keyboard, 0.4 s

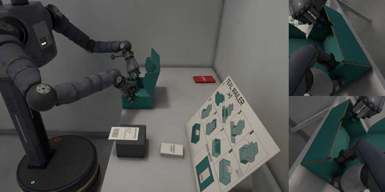R -69 575 935, 37 93 -2, 11 -2 99, 6, tips 15 36 124, 23 57 124, 6 58 125, -10 41 58, -21 40 53. L -61 575 1163, 37 93 -2, -1 3 100, 5, tips 15 -38 123, 23 -57 124, 6 -58 124, -10 -41 57, -22 -41 52. Base. Camera 1380, -1 51 86, 100 1 0

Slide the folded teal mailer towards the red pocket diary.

R> d45 w38 x6 thumb -1 2 -1 index -1 -1 0 ring 0 1 -1 little -1 2 -2 L> d45 w39 x5 thumb 0 -2 0 index 0 1 1 middle -1 1 0 ring 0 -2 -2 little 0 -1 -1
